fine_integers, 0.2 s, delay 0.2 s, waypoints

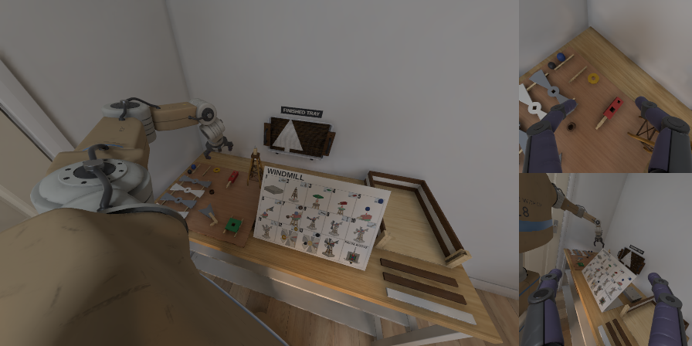R 383 -259 406, 5 100 -7, 95 -2 30, 126, tips 0 -74 146, 0 74 147. L 394 706 195, 29 49 -83, 95 -28 16, 89, tips 0 53 146, 0 -53 147. Base. Head 48 41. Camera 74 63 671, 50 56 -66, 74 -67 0
38255,-25902,40626,-11372,-14693,-14184,12610,0,-7438,14612,0,7362,14674,39397,70602,19539,-22142,-17323,-8077,8944,0,5324,14593,0,-5280,14653,0,0,0,8369,7147

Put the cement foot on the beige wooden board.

38236,-25885,40633,-11371,-14695,-14198,12610,0,-7436,14613,0,7360,14675,44297,66242,28680,-22463,-12355,-11282,8934,0,5331,14589,0,-5199,14613,-1,49,-5,8245,7133
